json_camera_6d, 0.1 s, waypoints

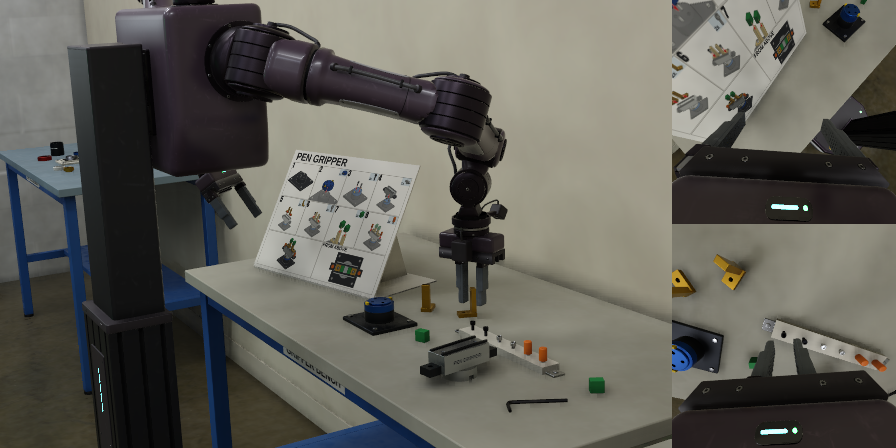R 249 133 1829, 4 97 22, 79 10 -61, 26. L -205 -16 2230, 57 82 -4, -38 22 -90, 110. Base. Camera 621, -5 -97 -22
{"right": {"position": [0.249, 0.133, 1.829], "rotation": [0.616, -0.202, 0.762, 0.787, 0.103, -0.609], "gripper": 0.026}, "left": {"position": [-0.205, -0.016, 2.230], "rotation": [0.729, -0.531, -0.431, -0.375, 0.217, -0.901], "gripper": 0.110}, "base": [0.000, 0.000, 0.000]}

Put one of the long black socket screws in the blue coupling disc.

{"right": {"position": [0.251, 0.163, 1.837], "rotation": [0.615, -0.211, 0.760, 0.787, 0.103, -0.608], "gripper": 0.026}, "left": {"position": [-0.205, -0.016, 2.230], "rotation": [0.720, -0.537, -0.439, -0.383, 0.220, -0.897], "gripper": 0.110}, "base": [0.000, 0.000, 0.000]}
